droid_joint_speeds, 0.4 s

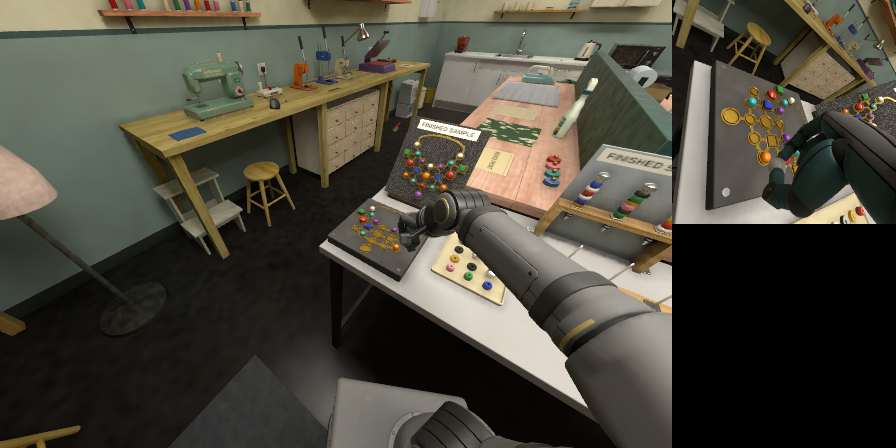R joints -41 -21 -30 118 -9 44 -3, 436 55 117, 0 -1 -100, 96 28 0, 5, tips 14 25 91, 15 49 92, 6 38 54. Torso joints 406. Base. Head 8 42. Camera 38 171 527, 73 10 -68, 14 -99 0

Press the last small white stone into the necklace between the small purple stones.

[0.00, 0.00, 0.00, 0.00, 0.00, 0.00, 0.00, 1.00, 0.000, 0.000, 0.000, 0.000, 0.000, 0.000, 0.000, 0.000, 0.000, 0.000, 0.008, 0.051, 0.081, 0.00, 0.00]
